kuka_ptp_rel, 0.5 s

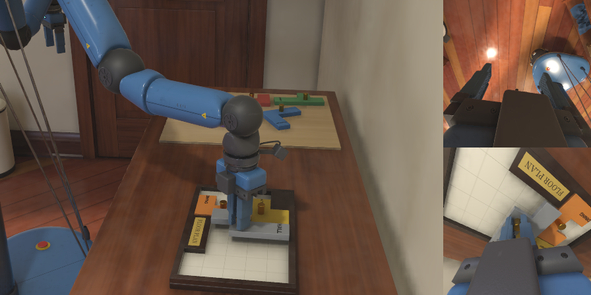R joints 75 32 63 0 -94 102, 224 -739 800, 0 0 -100, -6 100 0, 15. L joints 48 4 111 0 -115 -48, 325 486 844, 0 0 -100, 0 -100 0, 94. Torso joints 662. Base. Camera -372 -1491 1424, 53 73 -44, 81 -58 2

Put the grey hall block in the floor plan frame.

R: PTP_REL {A1 -0.07, A2 -0.10, A3 -1.02, A4 -0.43, A5 1.43, A6 0.09}
R: GRIP(0.0)
